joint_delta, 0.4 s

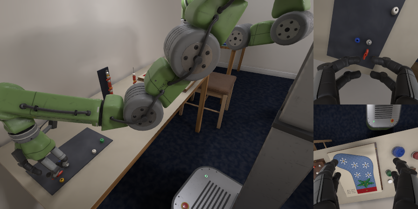R joints 8 -27 88 58 105 165 7, 451 -246 206, 0 0 -100, 0 100 0, 126, tips 18 -74 147, 18 74 147, -18 74 147, -18 -74 147. L joints 49 26 2 77 131 133 111, 398 567 51, 0 -1 -100, -87 -49 1, 21, tips 18 18 131, 18 -19 131, -18 -18 131, -18 18 131. Torso joints 739. Base. Camera -62 567 495, 57 -61 -55, -74 -67 -2

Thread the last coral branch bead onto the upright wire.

L507506484490530456582500t500500500m500501500r500500500
